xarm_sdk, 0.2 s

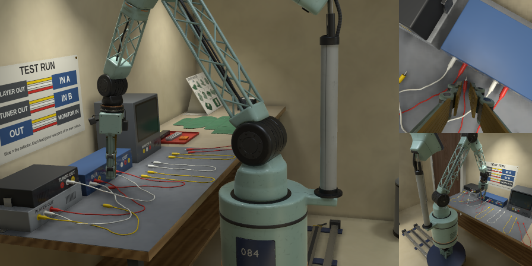R -93 -608 868, 4 -10 -99, -94 -35 0, 20. Base. Camera 1545 311 1434, -92 -31 -23, -31 95 -5
arm.set_servo_cartesian([-92.5, -608.2, 868.5, -179.8, -5.9, -69.3])
arm.set_gripper_position(95)
base.move(0.0, 0.0, 0.0)

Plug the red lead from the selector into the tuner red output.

arm.set_servo_cartesian([-93.6, -603.2, 840.5, -179.9, -6.0, -69.2])
base.move(0.1, 0.0, 0.0)
